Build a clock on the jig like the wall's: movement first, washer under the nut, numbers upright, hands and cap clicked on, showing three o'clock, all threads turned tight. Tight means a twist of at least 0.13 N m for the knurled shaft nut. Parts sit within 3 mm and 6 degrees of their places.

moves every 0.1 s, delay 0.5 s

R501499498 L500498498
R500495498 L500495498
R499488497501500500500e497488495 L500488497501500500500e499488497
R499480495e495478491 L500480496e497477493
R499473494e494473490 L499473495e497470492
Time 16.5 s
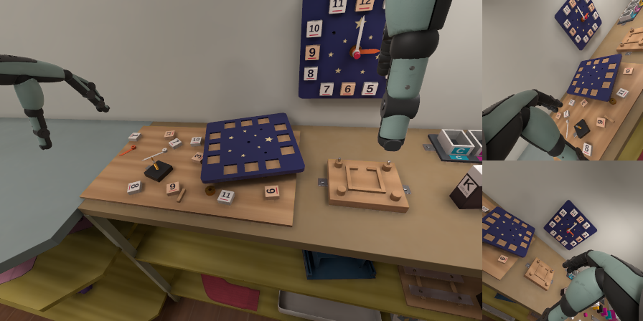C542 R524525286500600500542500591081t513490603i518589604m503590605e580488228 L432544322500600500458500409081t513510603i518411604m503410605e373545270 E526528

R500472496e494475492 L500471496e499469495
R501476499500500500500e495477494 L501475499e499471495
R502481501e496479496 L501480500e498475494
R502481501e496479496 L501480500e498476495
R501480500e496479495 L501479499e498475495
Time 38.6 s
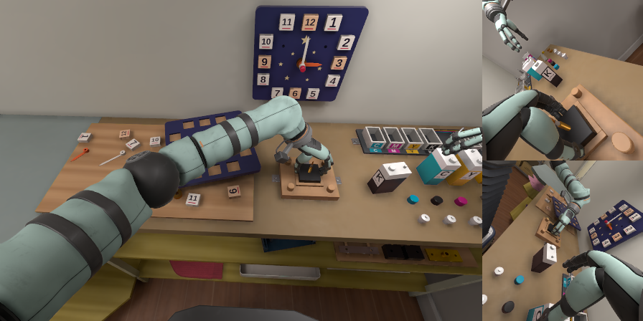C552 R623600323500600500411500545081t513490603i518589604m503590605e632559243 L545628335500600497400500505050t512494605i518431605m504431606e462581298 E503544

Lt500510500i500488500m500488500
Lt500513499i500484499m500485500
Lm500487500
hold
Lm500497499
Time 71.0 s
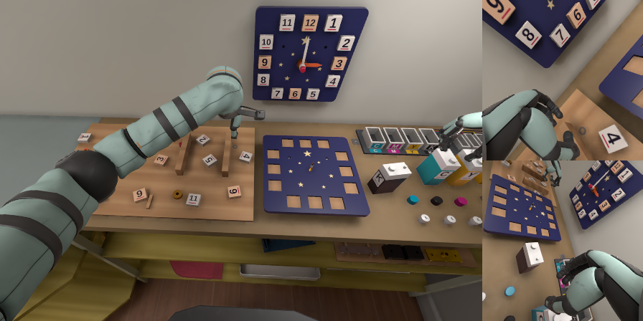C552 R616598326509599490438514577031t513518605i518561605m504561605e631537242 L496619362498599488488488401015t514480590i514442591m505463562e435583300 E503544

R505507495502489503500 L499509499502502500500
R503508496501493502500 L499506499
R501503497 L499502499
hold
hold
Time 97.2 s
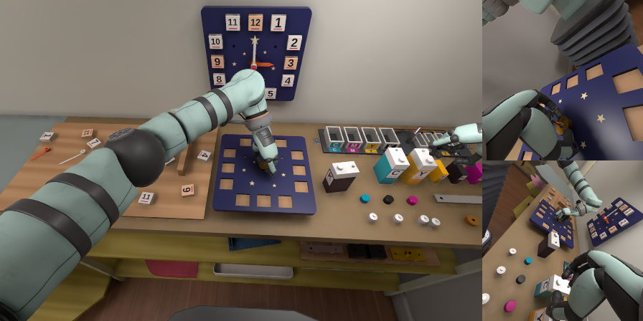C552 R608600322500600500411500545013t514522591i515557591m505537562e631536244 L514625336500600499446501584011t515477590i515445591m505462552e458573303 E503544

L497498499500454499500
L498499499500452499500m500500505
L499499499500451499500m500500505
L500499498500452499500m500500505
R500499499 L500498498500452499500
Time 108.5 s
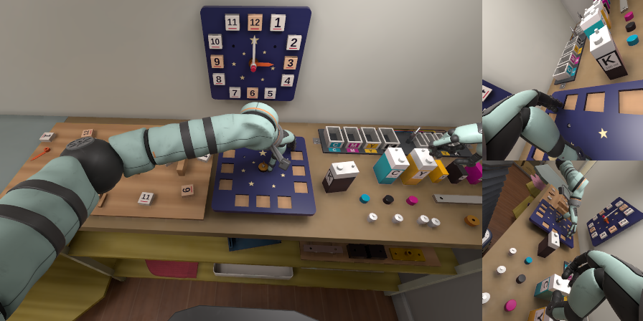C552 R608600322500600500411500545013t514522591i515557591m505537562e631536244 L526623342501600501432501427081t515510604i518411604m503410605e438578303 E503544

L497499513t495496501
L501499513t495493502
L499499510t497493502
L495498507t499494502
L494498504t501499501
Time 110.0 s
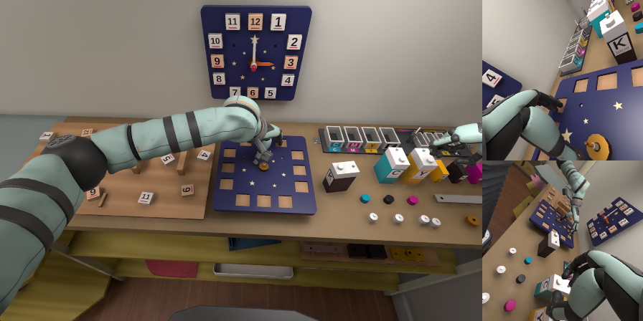C552 R608600322500600500411500545013t514522591i515557591m505537562e631536243 L518623346501600501432501427081t512509604i518414605m503411605e432577302 E503544

L499499496499466500500t500495500i500505500m500510500
L500498499500459500500t500496500i500504500m500505500
L500498500501458501500t500497500m500503500
L500498500501457501500t500500499i500501500m501500500
L499499499500457500500t500496500i500503500m500502500e537504498
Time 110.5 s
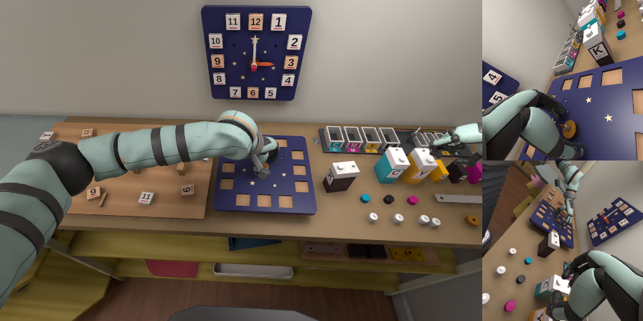C552 R608600322500600500411500545013t514522591i515557591m505537562e631536244 L515623336500600500436500423047t513491605i518433605m503430605e427578301 E503544

L499499499500457500500t500498500i500501500m500501500
L499498499500460501500t500497500i500502500e537496498
L499498499500476501500t500499500i500499500
L499498499501492500500
hold
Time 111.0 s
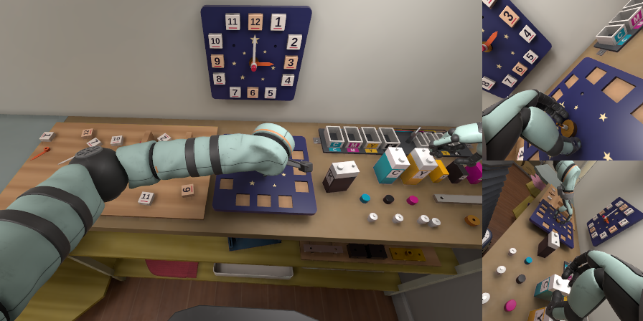C552 R608600322500600500411500545013t514522591i515557591m505537562e631536244 L515623336500600500509500400035t513485604i518438605m504438605e440582301 E503544

hold
hold
hold
Lt500495500i500506500m500505500
hold
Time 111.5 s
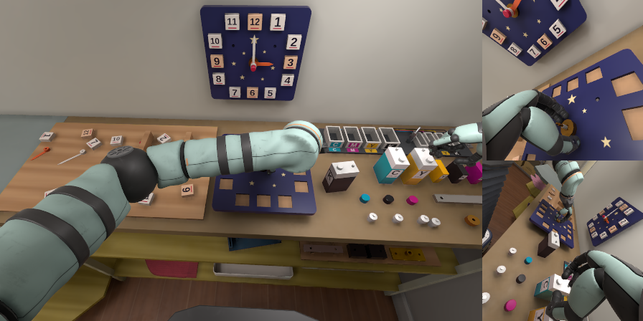C552 R608600322500600500411500545013t514522591i515557591m505537562e631536244 L514623336500600500552500414031t513483604i518439605m503439605e453581300 E503544

L499498499m500505500
Lt500496500i500506500m500505500
Lt500496500i500501500m500505500
Lt500501500m500503500
Lt500493498i500506498m500502499
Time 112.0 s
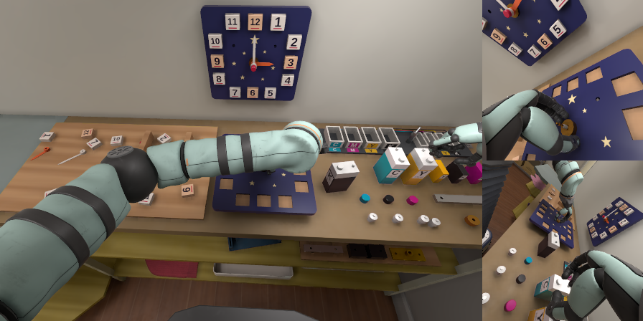C552 R608600322500600500411500545013t514522591i515557591m505537562e631536244 L515623336500600500552500414028t513481604i518441606m503441605e453581300 E503544

Lt501485495i499512496m500504498
hold
Lt501485496i499511497m500505498
L499498499500509500500
L499498498500526500500
L498498498500538500500e468499503
L498499499500541500500i500511497m501506498
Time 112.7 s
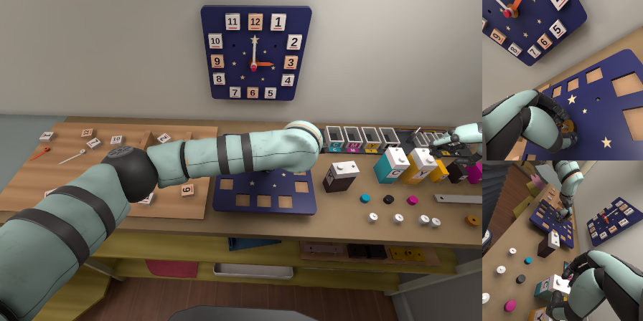C552 R608600322500600500411500545013t514522591i515557591m505537562e631536243 L515623336500600500552500414018t513476604i518446605m503445605e453581300 E503544

L499499499500542500500t501483494i500512496
L499498499500542500500t501481493i499513495m501507497
L499499499500542499500t501479493i499513495
L498499499499543499500t501480493
L498498499499543500500
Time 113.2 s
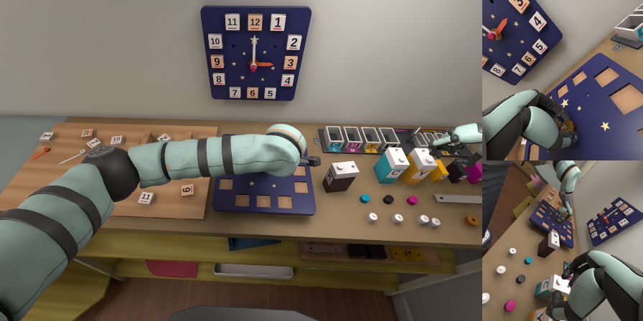C552 R608600322500600500411500545013t514522591i515557591m505537562e631536244 L515623336500600500513500401018t513476604i518446605m503445605e445582301 E503544

L498498500500542499500
L498498500500541499500
L498498500500542499500
L499498500499542500500
L499498501499542500500
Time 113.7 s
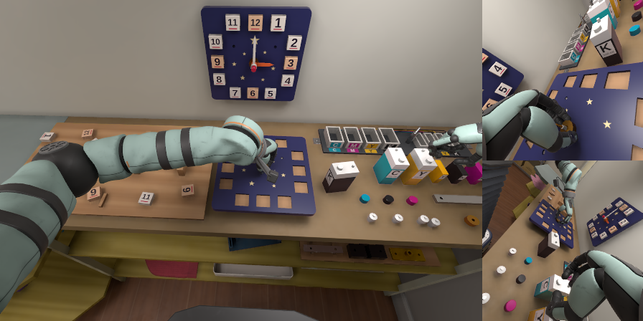C552 R608600322500600500411500545013t514522591i515557591m505537562e631536244 L515623336499600500437499422016t513476604i518448605m503446605e428579301 E503544

L499498501500542499500
L499498500500542499500
L499499500499542500500
L500499500499542500500
L500498500500542500500
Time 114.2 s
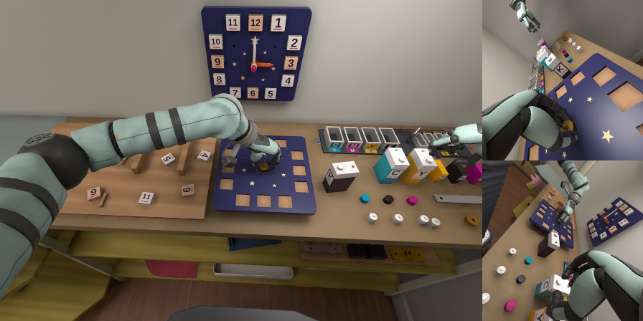C552 R608600322500600501411500545013t514522591i515557591m505537562e631536244 L515623336499600500400499490016t514476604i518448605m503446605e426575302 E503544

L500498500500542500500
L500498499500533501500t497481493
L500498498500516501500
hold
L500498499500501500500
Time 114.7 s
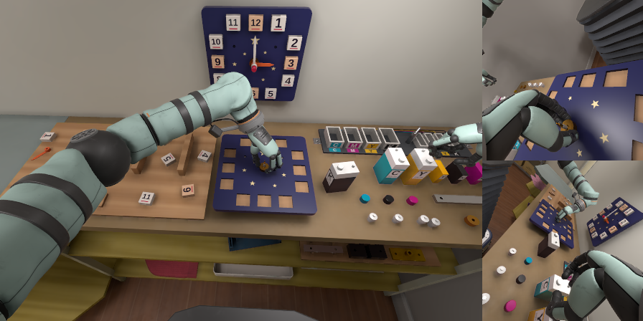C552 R608600322500600500411500545013t514522591i515557591m505537562e631536244 L514623336500600500423500564016t516475604i519447605m503446605e443575304 E503544

L500498499
hold
L499499499t495481493
hold
hold
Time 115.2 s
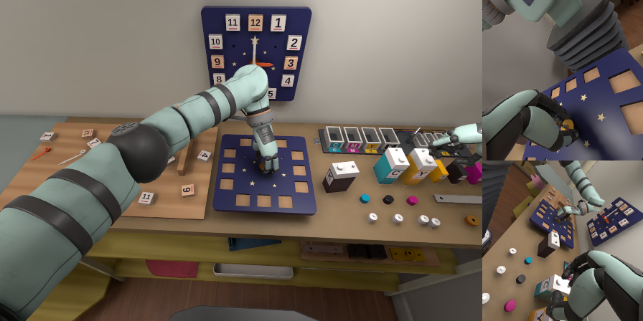C552 R608600322500600500411500545013t514522591i515557591m505537562e631536244 L514623336500600500453500588016t516475604i519447605m503446605e460570303 E503544

hold
Lt497489497i499508498m500505499
Lt500498500i500501500m500501500
Lt500501500i500499500m500499500
Lt500501500i500499500m500499500
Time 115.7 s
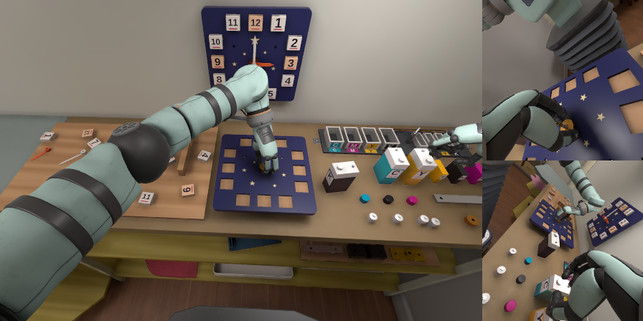C552 R608600322500600501411500545013t514522591i515557591m505537562e631536244 L514623336500600500453500588016t516475604i519447605m503446605e461570303 E503544

Lt499502500i500499500m500498500
L499498498t499502500i500498500m500497500
Lt498506500i500494500m500494500
Li499494499m500496500
Lt498504500
Lt498502500i499499500
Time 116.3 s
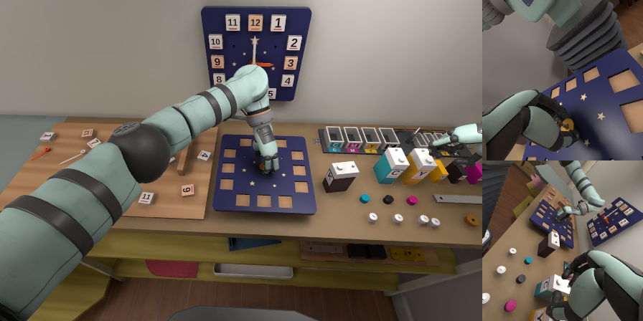C552 R608600322500600500411500545013t514522591i515557591m505537562e631536244 L514623336500600500453500588020t516476604i519444606m503444605e461570303 E503544

hold
hold
Lm500499500
hold
L498498497
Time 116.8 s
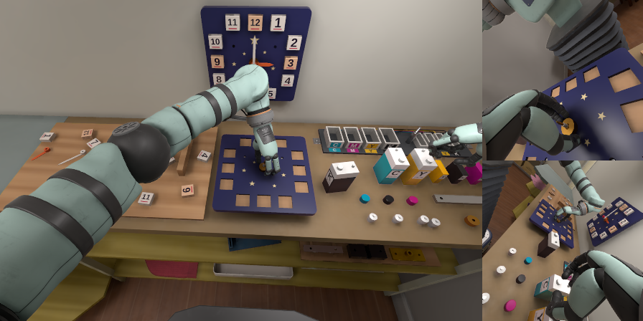C552 R608600322500600500411500545013t514522591i515557591m505537562e631536244 L514623336500600500453500588031t514482604i518438605m503439605e461570303 E503544

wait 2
L498498498
hold
L499498498500499500500
L499498498500487500500
L500498498501471500500
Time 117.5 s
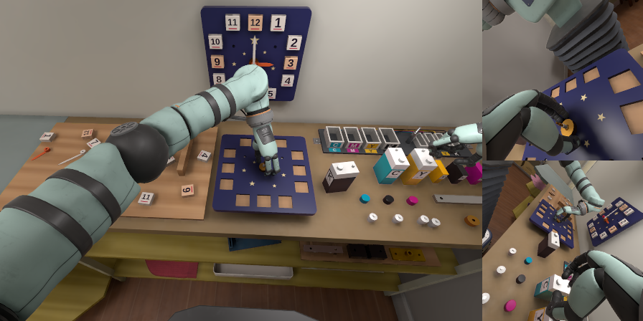C552 R608600322500600500411500545013t514522591i515557591m505537562e631536244 L514623336500600500453500588032t513483604i518439606m503438605e460570303 E503544

L499498498501463500500
L498498498500462499500
L499498498500461499500
L499498498500462499500
L499498498500475499500
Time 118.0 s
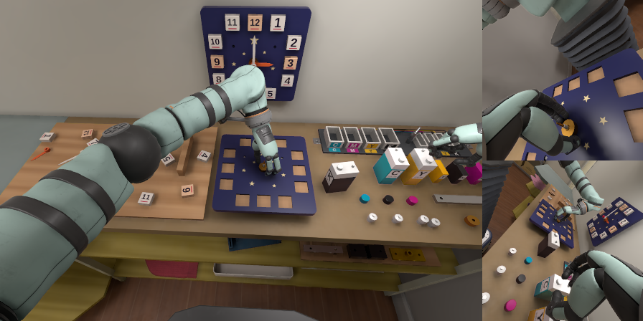C552 R608600322500600500411500545013t514522591i515557591m505537562e631536244 L514623336499600500441500581032t513483604i518439606m503438605e456571303 E503544

L499498499500490499500
hold
hold
L499499499
hold
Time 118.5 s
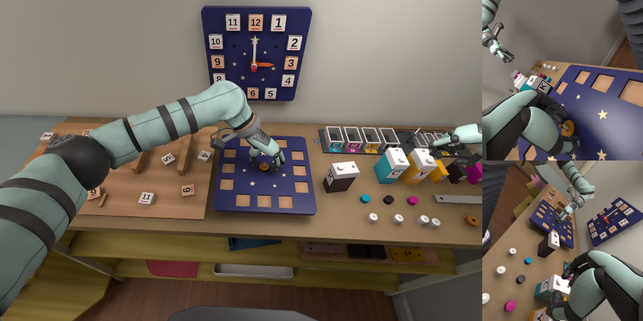C552 R608600322500600500411500545013t514522591i515557591m505537562e631536244 L514623335499600500403499524032t513483604i518439606m503438605e433576303 E503544

hold
L499499499
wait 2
Lt500499500i500503500m500502500
Lt500495500i500506500m500505500
hold
Li500506500m500505500
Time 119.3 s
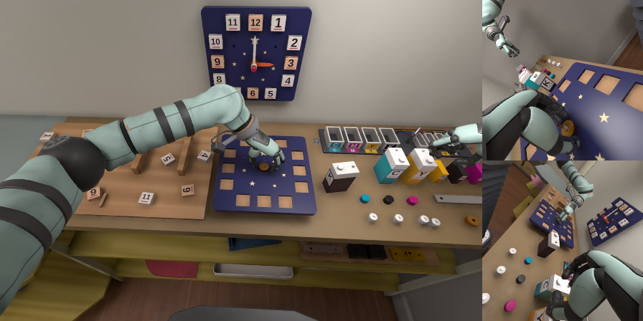C552 R608600322500600500411500545013t514522591i515557591m505537562e631536244 L514623335500600500402500520032t513483604i518439606m503438605e431577302 E503544

Lt500496500i500506500m500505500
Lt500496500i500506500m500505500
Lt500501500i500501500m500505500
Lt500494498i500506498m500502499
L499499500t501484495i499512496m501504498
Lt502479493i499514495m501505497
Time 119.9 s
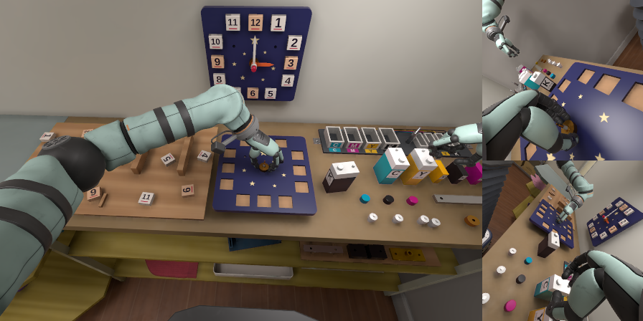C552 R608600322500600500411500545013t514522591i515557591m505537562e631536244 L514623335500600500402500520022t513478604i518445606m503444605e431577302 E503544

L499498499500501500500t501481494i499513495
L499498500500510500500t501479493i499514494m500506497
L499498500500522500500t502479492i499515494
L499498499500528500500t501477492i499516494m500507497
L499498499500530500500
L499498499500530500500
L499498499500529500500i498517493
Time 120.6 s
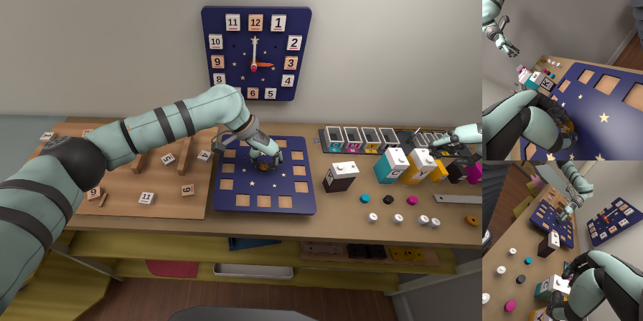C552 R608600322500600500411500545013t514522591i515557591m505537562e631536244 L514623336500600500402500521017t513477604i518448606m504446605e432577303 E503544

L499498499500520500500
L500498499501509500500
Lt497478492
L499498499
L499498499500500500500t496481493i499515494m501505498
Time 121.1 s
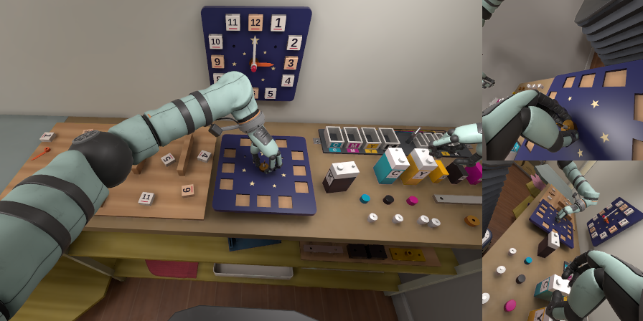C552 R608600322500600500411500545013t514522591i515557591m505537562e631536244 L514623336500600500423500564016t516475604i519448606m503447604e445575304 E503544

Lt498492498i499506498m500502499
Lt500501500i500499500m500499500
Lt500501500
Lt500502500i500499500m500498500
Lt499502500i500498500m500498500
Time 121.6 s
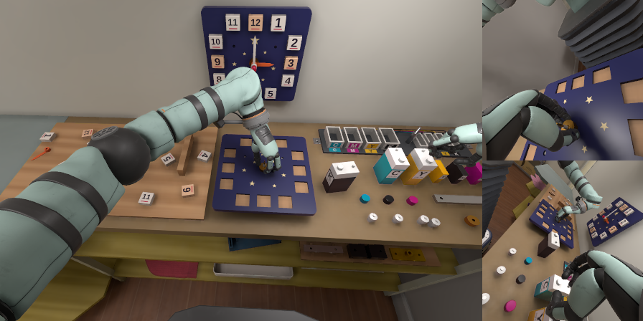C552 R608600322500600500411500545013t514522591i515557591m505537562e631536244 L514623336500600500436500577015t517475604i518448606m503448604e451573304 E503544

Lt499504500i500496500m500495500
Lt497507500i500492499m500494500
Lt496505500i499494499
Lt496502500
Li499499500
hold
Li500501500
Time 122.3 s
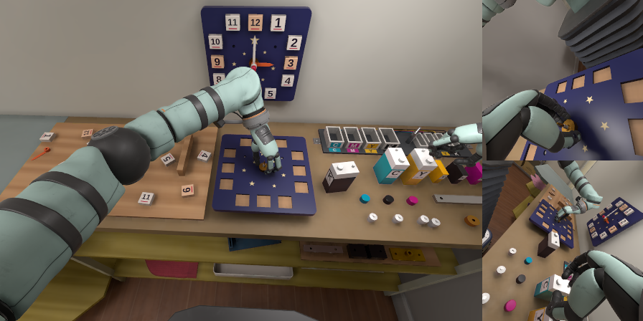C552 R608600322500600500411500545013t514522591i515557591m505537562e631536244 L514623336500600500436500577022t518479604i518444606m503444605e451573304 E503544

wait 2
L499499499500478500500e475504501
L499499499500455500500
L498499498500448500500
L498498498500447499500
L499498498500447499500
L500498498500451499500
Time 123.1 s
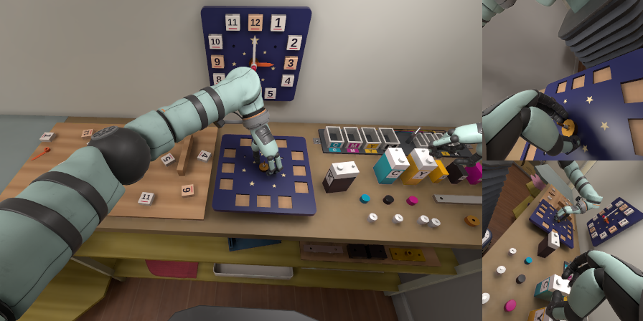C552 R608600322500600500411500545013t514522591i515557591m505537562e631536244 L514623336500600500436500577031t513483604i517439605m503439605e451573304 E503544

L501498498500470498500
L500498499
hold
L498498499500500500500
L499498499
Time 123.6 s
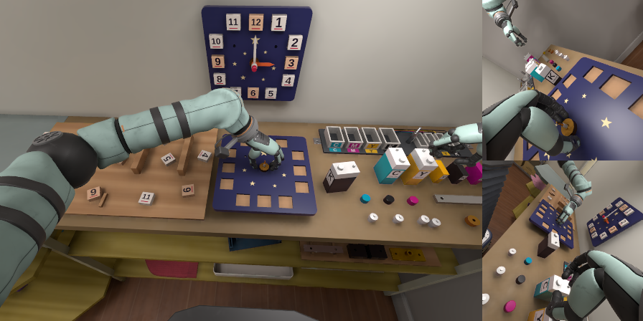C552 R608600322500600500411500545013t514522591i515557591m505537562e631536243 L515623336499600500400499495031t513483604i518439605m503439605e428574303 E503544

hold
Lt500498500i500502500m500502500
Lt500495500i500504500m500504500
hold
Lt499496500i500504500m500504500
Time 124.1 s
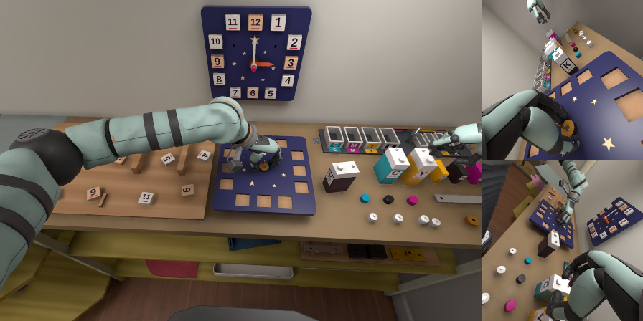C552 R608600322500600500411500545013t514522591i515557591m505537562e631536244 L515623335500600500405500469031t513483604i518439605m503439605e424572302 E503544

Lt499496500i500504500m500504500
Lt500501500i500504500m500504500
Li500504500m500504500
Lt500495499i500502500m501500500
Lt501484496i500507498m501502499
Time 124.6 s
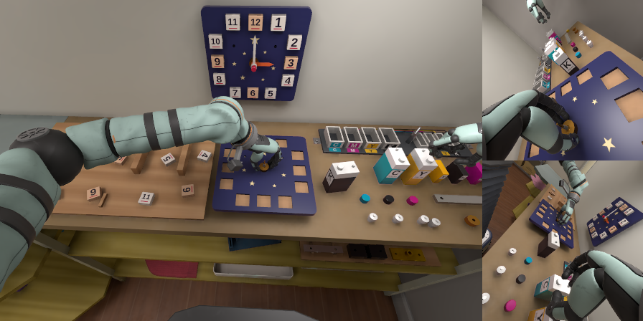C552 R608600322500600500411500545013t514522591i515557591m505537562e631536244 L515623336500600500405500469024t513479604i517442605m503443605e424572303 E503544

Lt502475492i500512496m501505498
L499499499500502500500t502475491i499513495m500507497
L499499499500516500500t501482495i499510497m500507498
L499499499500532500500t501484495
L499499500500538500500t501481493i500511496m500507497
L499498500500539500500t499479492i500513495m500508497
